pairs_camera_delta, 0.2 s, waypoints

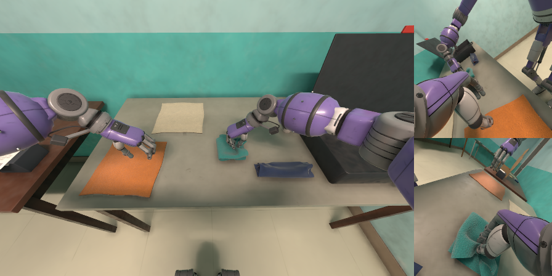R 124 35 615, 6 66 75, -100 4 4, 2, tips 14 33 125, 21 50 126, 8 50 127, -13 47 122. L -230 59 474, 2 66 76, -100 1 1, 50, tips 15 -15 124, 21 -79 125, 4 -79 125, -13 -80 122. Base. Head 0 49. Camera 519, 0 -66 -75

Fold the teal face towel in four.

R: position x=+1 y=+3 z=+3 rotation rx=-0.1 ry=-0.2 rz=+0.2 grip=-2 thumb thumb_x=+4 thumb_y=+31 thumb_z=-13 index index_x=-2 index_y=-17 index_z=-8 middle middle_x=-3 middle_y=-12 middle_z=-6 ring ring_x=+0 ring_y=+0 ring_z=+0 | L: position x=+0 y=+0 z=+0 grip=+1 thumb thumb_x=+0 thumb_y=+0 thumb_z=+0 index index_x=+0 index_y=+0 index_z=+0 middle middle_x=+0 middle_y=+0 middle_z=+0 ring ring_x=+0 ring_y=+0 ring_z=+0 | base forward=+0 left=+0 turn_left=+0.0
